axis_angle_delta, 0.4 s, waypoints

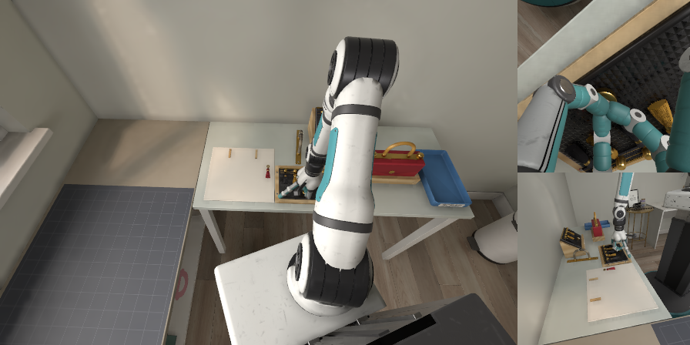R 417 -198 30, 0 0 -100, 93 -38 0, 0, tips 0 -5 133, 110 -36 132, 7 5 133, -7 6 133, -109 -35 132. Camera 8 162 925, 52 -19 -83, -34 -94 0

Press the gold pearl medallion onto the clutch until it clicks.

position: -0.3 0.1 -1.3; rotation: -0.78 -0.62 -0.09 0.2; thumb: 0.0 0.2 -0.1; index: -0.8 0.2 0.5; middle: -0.4 -0.1 -0.2; ring: 0.4 -0.2 -0.2; little: 0.4 0.1 0.3
